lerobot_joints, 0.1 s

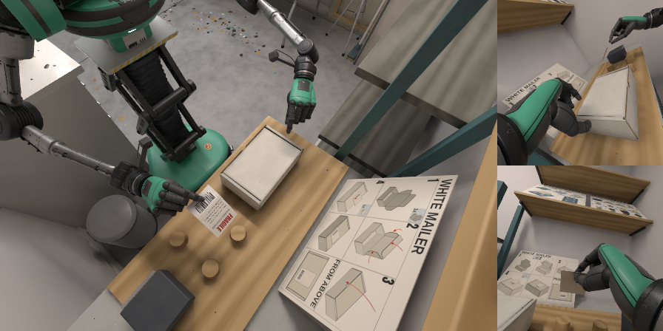R joints 4 43 -21 98 54 22 9, 568 -230 187, 82 47 -32, 44 -19 88, 0, tips 15 42 123, 17 53 125, 6 45 63, -10 43 56, -22 42 51. L joints 41 40 -41 79 106 -44 -56, 582 122 138, 22 -47 -86, -50 70 -51, 32, tips 15 -14 124, 15 -79 125, 6 -44 74, -10 -40 66, -22 -39 60. Torso joints 360. Base. Camera 752 -286 715, -26 34 -90, 75 66 4
{"right_j1.pos": 4.3, "right_j2.pos": 42.9, "right_j3.pos": -20.7, "right_j4.pos": 98.2, "right_j5.pos": 53.9, "right_j6.pos": 21.8, "right_j7.pos": 8.9, "right_grip.pos": 0, "right_thumb_x.pos": 14.8, "right_thumb_y.pos": 42.0, "right_thumb_z.pos": 123.2, "right_index_x.pos": 16.7, "right_index_y.pos": 52.7, "right_index_z.pos": 124.5, "right_middle_x.pos": 6.1, "right_middle_y.pos": 45.0, "right_middle_z.pos": 62.5, "right_ring_x.pos": -10.1, "right_ring_y.pos": 43.0, "right_ring_z.pos": 55.7, "right_little_x.pos": -21.8, "right_little_y.pos": 41.7, "right_little_z.pos": 51.0, "left_j1.pos": 40.9, "left_j2.pos": 40.0, "left_j3.pos": -40.6, "left_j4.pos": 79.2, "left_j5.pos": 106.2, "left_j6.pos": -43.9, "left_j7.pos": -56.1, "left_grip.pos": 33, "left_thumb_x.pos": 15.0, "left_thumb_y.pos": -14.2, "left_thumb_z.pos": 124.2, "left_index_x.pos": 15.2, "left_index_y.pos": -79.0, "left_index_z.pos": 125.3, "left_middle_x.pos": 6.1, "left_middle_y.pos": -43.6, "left_middle_z.pos": 74.3, "left_ring_x.pos": -9.7, "left_ring_y.pos": -39.9, "left_ring_z.pos": 65.9, "left_little_x.pos": -21.5, "left_little_y.pos": -38.7, "left_little_z.pos": 59.5, "t1.pos": 359.5, "forward.pos": 0.0, "left.pos": 0.0, "turn_left.pos": 0.0}

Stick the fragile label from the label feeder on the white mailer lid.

{"right_j1.pos": 4.1, "right_j2.pos": 33.3, "right_j3.pos": -20.0, "right_j4.pos": 100.4, "right_j5.pos": 53.7, "right_j6.pos": 16.9, "right_j7.pos": -0.2, "right_grip.pos": 0, "right_thumb_x.pos": 16.8, "right_thumb_y.pos": 50.4, "right_thumb_z.pos": 119.6, "right_index_x.pos": 18.2, "right_index_y.pos": 43.9, "right_index_z.pos": 121.0, "right_middle_x.pos": 6.0, "right_middle_y.pos": 44.9, "right_middle_z.pos": 62.3, "right_ring_x.pos": -10.4, "right_ring_y.pos": 42.5, "right_ring_z.pos": 55.9, "right_little_x.pos": -21.4, "right_little_y.pos": 41.7, "right_little_z.pos": 51.0, "left_j1.pos": 40.9, "left_j2.pos": 39.9, "left_j3.pos": -40.5, "left_j4.pos": 79.2, "left_j5.pos": 106.3, "left_j6.pos": -43.9, "left_j7.pos": -56.2, "left_grip.pos": 33, "left_thumb_x.pos": 15.2, "left_thumb_y.pos": -13.8, "left_thumb_z.pos": 124.2, "left_index_x.pos": 15.2, "left_index_y.pos": -78.9, "left_index_z.pos": 125.4, "left_middle_x.pos": 6.1, "left_middle_y.pos": -43.6, "left_middle_z.pos": 74.4, "left_ring_x.pos": -9.7, "left_ring_y.pos": -39.8, "left_ring_z.pos": 65.9, "left_little_x.pos": -21.1, "left_little_y.pos": -38.8, "left_little_z.pos": 58.8, "t1.pos": 359.8, "forward.pos": -0.2, "left.pos": 0.0, "turn_left.pos": 0.0}
